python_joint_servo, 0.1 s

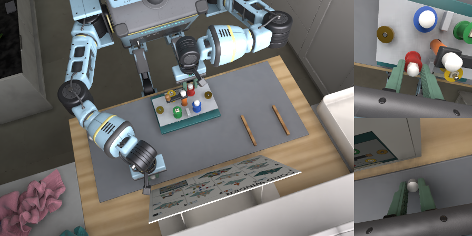R joints 128 24 -91 59 91 -90 36, 675 -202 23, 0 0 -100, 0 -100 0, 20. L joints 134 21 -85 116 -80 94 -85, 406 34 90, 0 0 -100, -1 -100 0, 30. Torso joints 250. Base. Camera 1017 -133 1062, -45 7 -89, 30 95 -8
right.servo_j([2.226, 0.411, -1.594, 1.037, 1.591, -1.564, 0.631])
right.gripper.move(0.020)
left.servo_j([2.343, 0.363, -1.482, 2.026, -1.394, 1.635, -1.476])
left.gripper.move(0.030)
torso.move(0.250)
base.move(0.000, 0.000, 0.000)

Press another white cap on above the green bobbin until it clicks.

right.servo_j([2.224, 0.409, -1.594, 1.033, 1.590, -1.562, 0.629])
right.gripper.move(0.000)
left.servo_j([2.342, 0.364, -1.482, 2.027, -1.396, 1.633, -1.476])
